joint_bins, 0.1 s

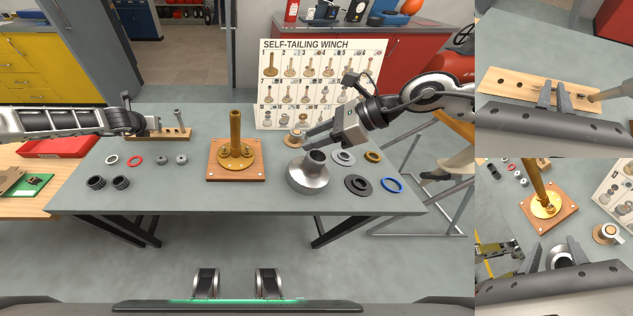R joints 104 73 -109 118 -71 46 -28, 428 -193 175, 27 58 -76, 90 -43 -1, 49. L joints 91 52 -120 86 -142 29 75, 624 325 65, 74 -1 -67, -1 -100 0, 12. Torso joints 379. Base. Head 0 50. Camera 117 0 467, 64 0 -77, 0 -100 0

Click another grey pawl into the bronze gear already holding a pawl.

128 128 128 128 128 128 128 114 135 136 124 143 129 132 126 0 129 128 128 128 128 128
